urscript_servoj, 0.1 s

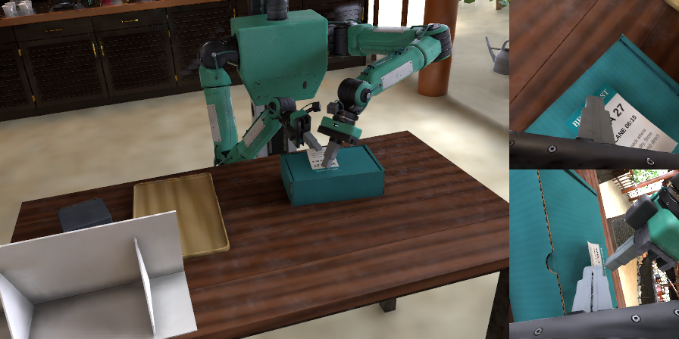R joints 17 0 -33 127 -11 -71 -65, 581 -12 102, 91 29 -31, 33 -4 94, 0. L joints 100 25 -103 90 96 -48 6, 678 -14 101, 28 -47 -84, -86 -51 0, 0. Torso joints 496. Base. Camera 1827 -384 749, -87 13 -48, 18 98 -7
servoj([0.2883, 0.0032, -0.5748, 2.2144, -0.1942, -1.2409, -1.1406]) # right
rq_move(255) # right
servoj([1.7382, 0.4368, -1.8007, 1.5761, 1.6674, -0.8392, 0.1023]) # left
rq_move(255) # left
set_torso([0.496])
set_base([0.000, 0.000, 0.0000])

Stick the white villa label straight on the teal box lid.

servoj([0.2888, 0.0033, -0.5746, 2.2130, -0.1932, -1.2405, -1.1405]) # right
servoj([1.7228, 0.4367, -1.8056, 1.5745, 1.6537, -0.8273, 0.1033]) # left
set_base([0.000, 0.000, -0.0007])
